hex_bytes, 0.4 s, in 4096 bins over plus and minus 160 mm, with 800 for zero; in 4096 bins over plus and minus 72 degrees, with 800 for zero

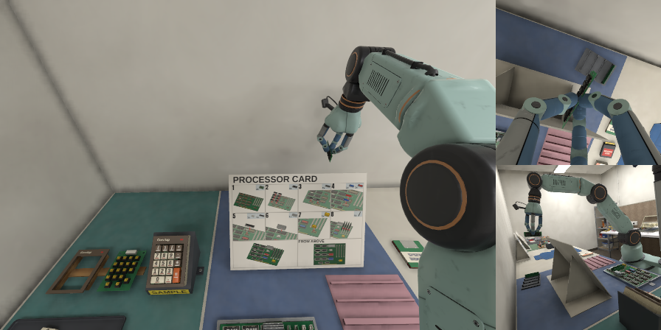R 267 293 523, -1 97 23, 98 5 -17, 0, tips 0 -9 145, 6 4 144, -4 4 146. Base. Camera 600, 0 56 83, 100 0 0

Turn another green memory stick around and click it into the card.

7E47816D680B817802CED800800800800800800800800800800800800
